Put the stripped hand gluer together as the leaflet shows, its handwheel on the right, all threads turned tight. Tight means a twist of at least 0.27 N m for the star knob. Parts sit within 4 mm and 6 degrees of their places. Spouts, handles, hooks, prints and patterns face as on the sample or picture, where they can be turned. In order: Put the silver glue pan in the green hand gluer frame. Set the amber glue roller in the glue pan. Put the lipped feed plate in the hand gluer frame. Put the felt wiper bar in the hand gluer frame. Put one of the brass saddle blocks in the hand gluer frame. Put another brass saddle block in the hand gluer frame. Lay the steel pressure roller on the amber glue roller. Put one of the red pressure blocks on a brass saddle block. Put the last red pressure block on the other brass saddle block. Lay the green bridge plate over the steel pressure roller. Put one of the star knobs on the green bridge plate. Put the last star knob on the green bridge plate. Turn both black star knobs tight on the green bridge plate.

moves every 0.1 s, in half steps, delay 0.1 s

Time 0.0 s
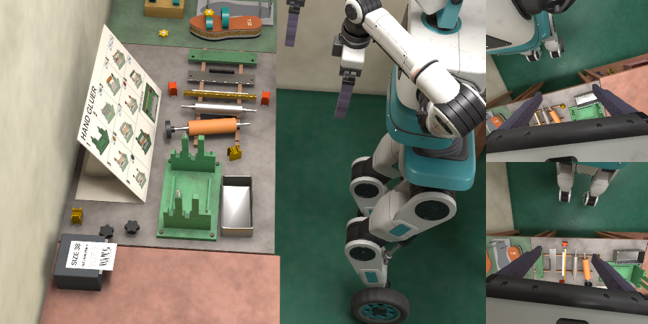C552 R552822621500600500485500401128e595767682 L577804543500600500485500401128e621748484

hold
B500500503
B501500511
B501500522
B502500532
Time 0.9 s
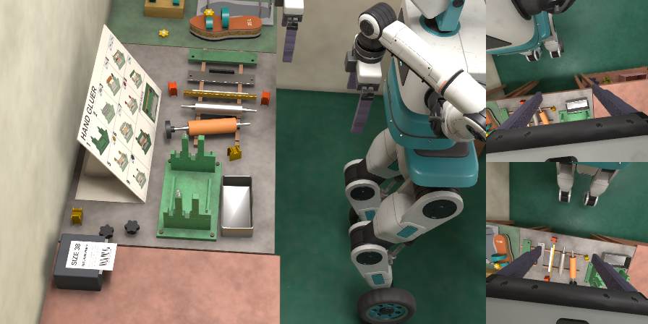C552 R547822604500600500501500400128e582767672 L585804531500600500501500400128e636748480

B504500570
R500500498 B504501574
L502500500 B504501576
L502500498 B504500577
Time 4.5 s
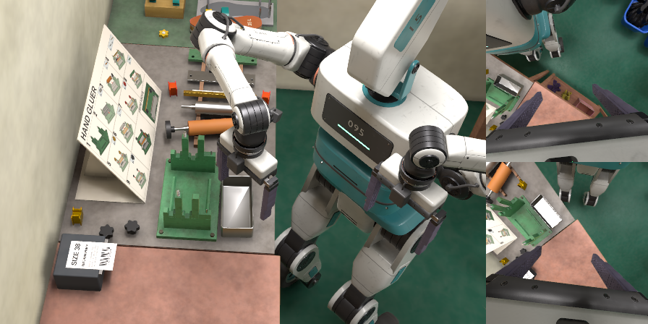C552 R518822481500600500566500425128e499767550 L594804450500600500566500425128e671748448

B507500449
B506500461
B504500477
R502500498
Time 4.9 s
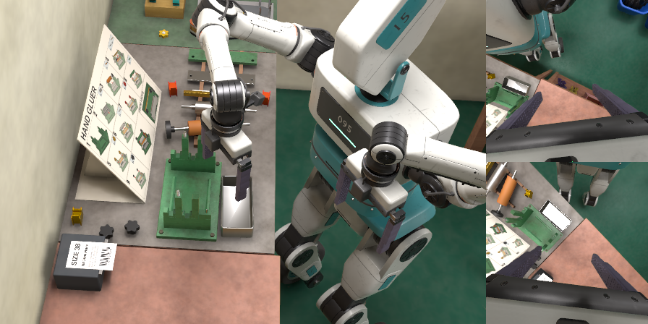C552 R508822493500600500555500416128e499767566 L579804452500600500555500416128e653748437

L504500498 B500500499
B500500499
B500500496
B500500494
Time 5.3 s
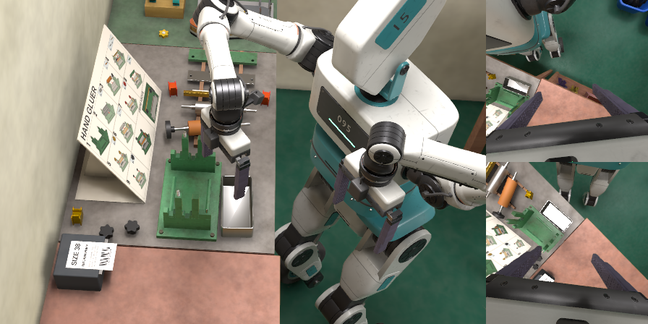C552 R508822494500600500554500416128e500767568 L578804452500600500554500416128e651748436

B501500493
B502500492
B502500491
B501500489
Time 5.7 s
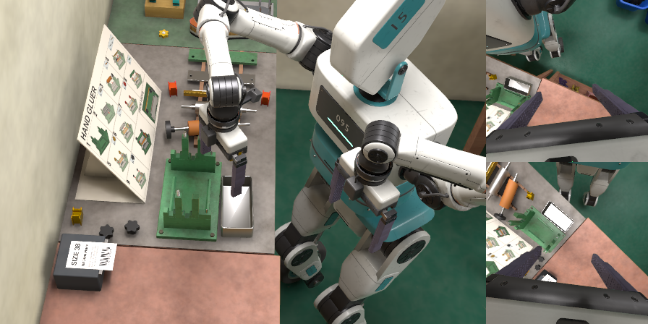C552 R506822496500600500552500415128e500767570 L576804452500600500552500415128e648748435

B501500488
B502500487
B502500486
L498500500 B502500485
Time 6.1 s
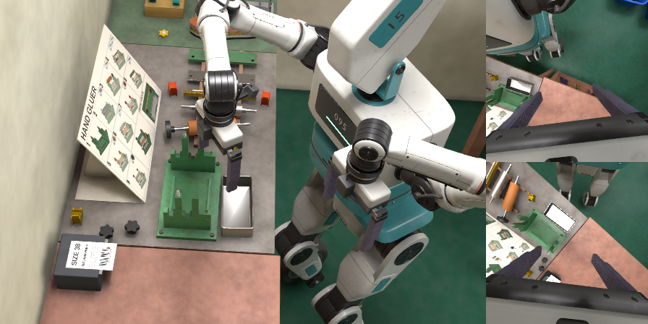C552 R504822499500600500549500413128e500767573 L572804453500600500549500413128e644748433

R500500500 B502500485
B502500484
B502500483
B503500483
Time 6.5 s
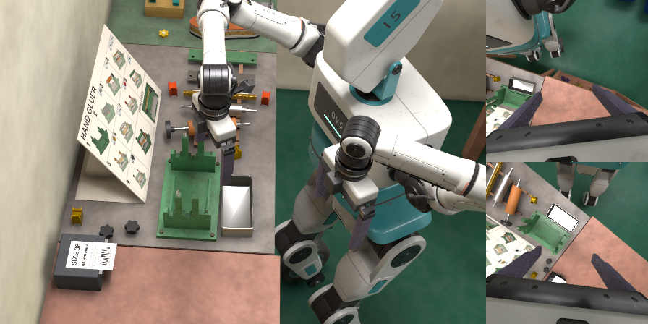C552 R501822504500600500544500410128e501767578 L567804454500600500544500410128e638748431

B503500483
B502500483
B502500483
B503500483
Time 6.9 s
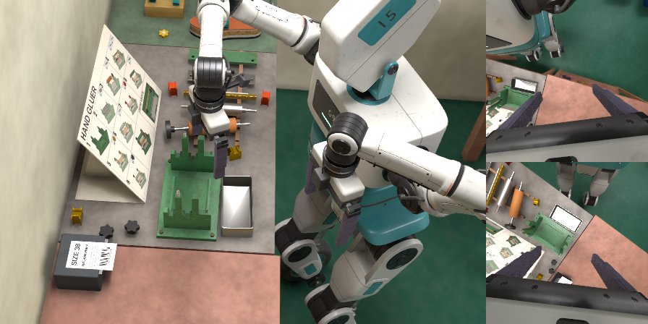C552 R498822510500600500539500408128e503767584 L560804456500600500539500408128e629748429

L500500500 B503500484
B502500484
B502500484
B502500485
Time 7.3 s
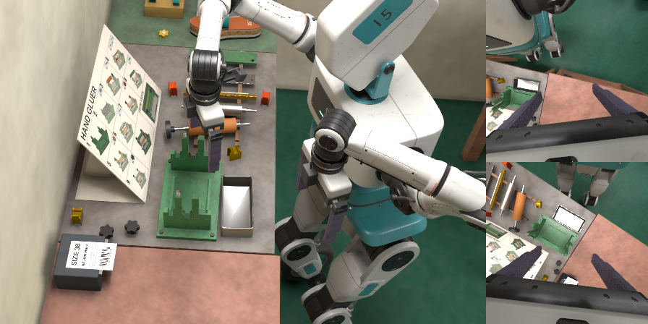C552 R496822514500600500535500406128e504767588 L556804458500600500535500406128e624748428

B502500486
B502500487
B502500488
B501500489
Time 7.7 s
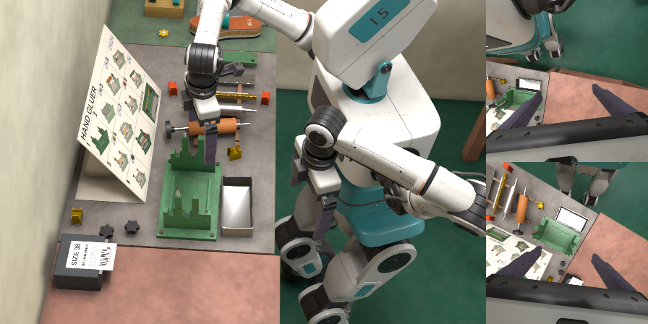C552 R494822519500600500531500405128e505767592 L552804460500600500531500405128e619748426

B501500490
B501500491
B501500493
B501500494
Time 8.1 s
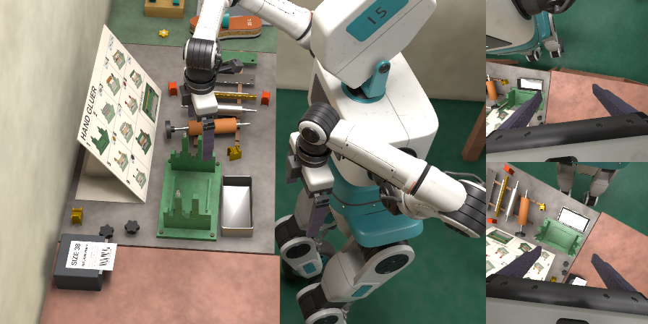C552 R493822522500600500528500404128e507767595 L549804461500600500528500404128e614748426

B501500496
B501500497
hold
hold
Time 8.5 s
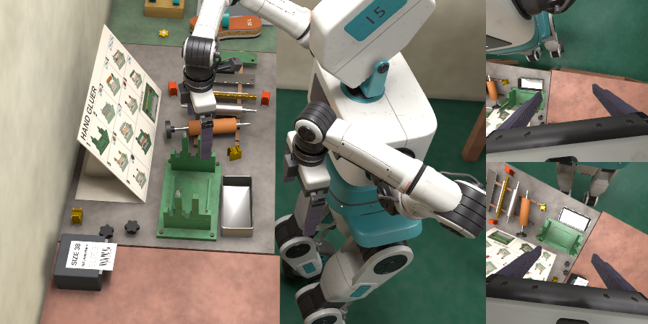C552 R493822523500600500527500404128e507767596 L547804462500600500527500404128e612748426

hold
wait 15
B500500498
B499500488
B498500472
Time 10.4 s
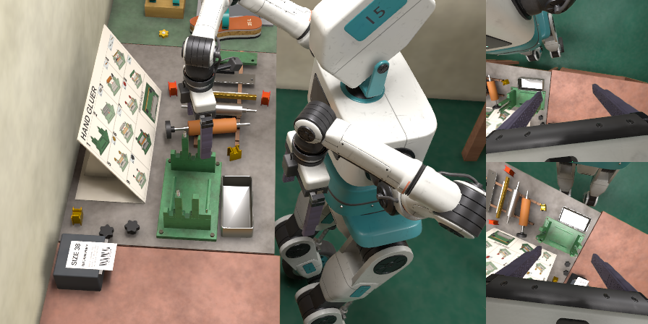C552 R493822524500600500526500403128e507767596 L547804462500600500526500403128e612748426

R500500502 B496500455
R500500504 B495500444
L500500502 B495500441
B496500445
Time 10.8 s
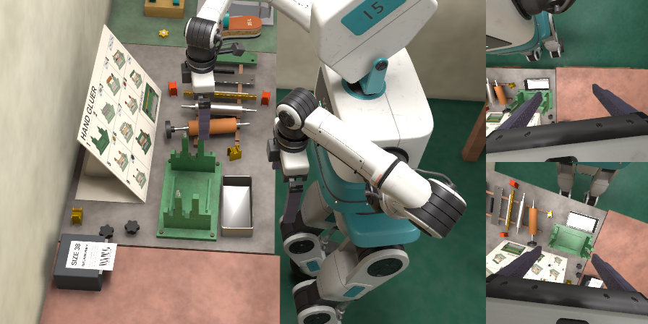C552 R493822540500600500512500401128e517767608 L538804471500600500512500401128e600748425

L498500500 B497501455
B498501471
L500500498
R500500496 L502500496
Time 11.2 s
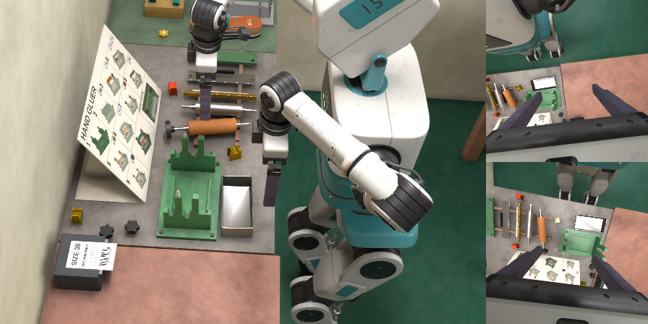C552 R496822553500600500500500400128e529767619 L532804480500600500500500400128e585748427

hold
L500500500
hold
hold
